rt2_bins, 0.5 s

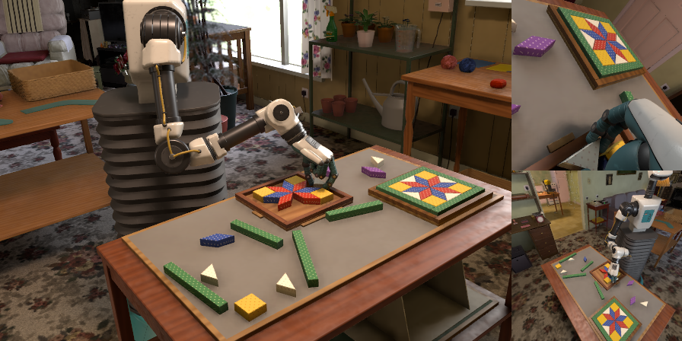R 418 -356 48, 0 0 -100, 88 -47 0, 27, tips 15 26 124, 25 68 125, 6 66 125, -10 43 56, -22 42 51. Base. Camera 158 -1607 656, 6 91 -41, 99 -9 -5

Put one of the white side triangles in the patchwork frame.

0 128 128 127 128 128 128 166 127 117 130 129 138 129 128 132 128 128 128 128 128 128 128 128 128 128
